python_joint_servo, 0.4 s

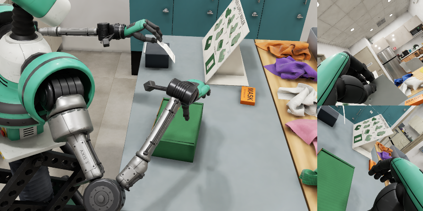R joints -7 50 38 130 82 -74 -16, 424 -325 1013, 27 13 -95, 80 52 30, 78, tips 15 0 124, 21 93 126, 4 93 125, -12 93 122, -28 95 107. L joints 51 54 -53 113 -8 -5 74, 575 51 1038, 60 -60 -53, -39 36 -85, 0, tips 14 -45 123, 20 -55 125, 1 -53 125, -12 -46 119, -27 -51 109. Torso joints 234. Base. Camera -246 -1012 1719, 49 63 -60, 80 -60 2
right.servo_j([-0.119, 0.879, 0.668, 2.278, 1.427, -1.292, -0.280])
right.gripper.move(0.078)
right.move_thumb(0.015, 0.000, 0.124)
right.move_index(0.021, 0.093, 0.126)
right.move_middle(0.004, 0.093, 0.125)
right.move_ring(-0.012, 0.093, 0.122)
right.move_little(-0.028, 0.095, 0.107)
left.servo_j([0.893, 0.948, -0.922, 1.978, -0.135, -0.088, 1.287])
left.gripper.move(0.000)
left.move_thumb(0.014, -0.045, 0.123)
left.move_index(0.020, -0.055, 0.125)
left.move_middle(0.001, -0.053, 0.125)
left.move_ring(-0.012, -0.046, 0.119)
left.move_little(-0.027, -0.051, 0.109)
torso.move(0.234)
base.move(0.000, 0.000, 0.000)

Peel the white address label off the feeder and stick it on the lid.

right.servo_j([-0.176, 0.873, 0.695, 2.259, 1.449, -1.365, -0.352])
right.move_index(0.021, 0.093, 0.125)
right.move_ring(-0.012, 0.094, 0.122)
right.move_little(-0.027, 0.095, 0.107)
left.servo_j([0.964, 0.771, -1.053, 2.088, -0.163, -0.350, 1.227])
left.move_thumb(0.021, -0.081, 0.100)
left.move_index(0.019, -0.030, 0.112)
left.move_middle(0.005, -0.039, 0.117)
